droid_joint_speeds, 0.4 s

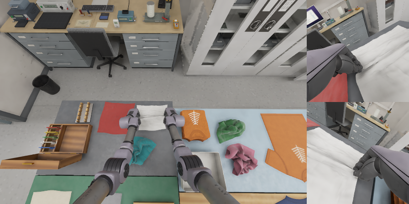R joints 17 -11 44 4 -24 -2, 527 -113 816, 0 21 -98, 100 5 1, 0, tips 14 38 124, 21 50 126, 5 53 123, -12 43 56, -28 40 51. L joints 17 -11 44 4 -24 -3, 528 112 817, 0 -21 -98, -100 6 -1, 0, tips 13 -44 125, 21 -49 125, 5 -56 125, -12 -43 56, -28 -40 51. Torso joints 681. Base. Camera 220 -2 1772, 41 -1 -91, -3 -100 0

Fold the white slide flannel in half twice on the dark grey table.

[-0.08, 0.01, 0.30, 0.12, -0.23, -0.06, 1.00, 0.000, 0.000, 0.000, 0.000, 0.000, 0.000, 0.000, 0.000, 0.000, 0.000, 0.000, 0.000, 0.000, 0.000, 0.000, -0.07, 0.00, 0.28, 0.10, -0.22, -0.04, 1.00, 0.000, 0.000, 0.000, 0.000, 0.000, 0.000, 0.000, 0.000, 0.000, 0.000, 0.000, 0.000, 0.000, 0.000, 0.000, 0.001, 0.000, 0.000, 0.000]
